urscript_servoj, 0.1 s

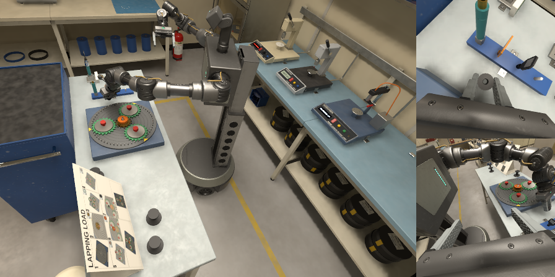R joints 74 62 -36 125 -63 44 -100, 390 -198 329, -12 87 -48, 99 16 4, 110. L joints 89 7 -100 54 -51 5 -89, 733 31 60, 34 -37 -87, -75 -67 0, 32. Torso joints 723. Base. Camera 306 1244 1093, -15 -65 -75, -99 6 14
servoj([1.2889, 1.0764, -0.6353, 2.1839, -1.1069, 0.7739, -1.7497]) # right
rq_move(0) # right
servoj([1.5596, 0.1246, -1.7438, 0.9354, -0.8958, 0.0890, -1.5450]) # left
rq_move(181) # left
set_torso([0.723])
set_base([0.000, 0.000, 0.0000])

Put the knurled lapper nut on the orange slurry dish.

servoj([1.6119, 0.2609, -1.6758, 1.1805, -0.9808, -0.0164, -1.3887]) # left
rq_move(255) # left
set_base([0.000, 0.000, 0.0005])
